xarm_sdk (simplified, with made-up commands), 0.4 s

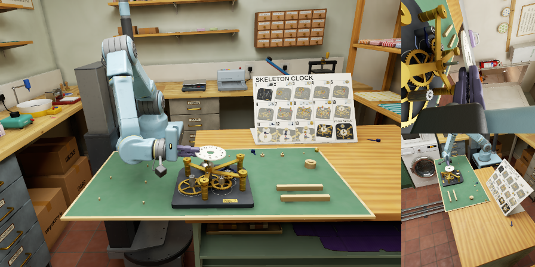R 304 -510 135, 100 -6 -7, 7 0 100, 2. Base. Camera 364 -1211 482, -6 92 -38, 100 4 -5
arm.set_servo_cartesian([303.5, -509.7, 135.0, 94.1, 0.0, 86.6])
arm.set_gripper_position(26)
base.move(0.0, 0.0, 0.0)

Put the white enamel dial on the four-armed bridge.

arm.set_servo_cartesian([297.4, -512.2, 122.2, 92.9, -0.5, 85.8])
arm.set_gripper_position(6)
base.move(-0.1, -0.1, 0.0)
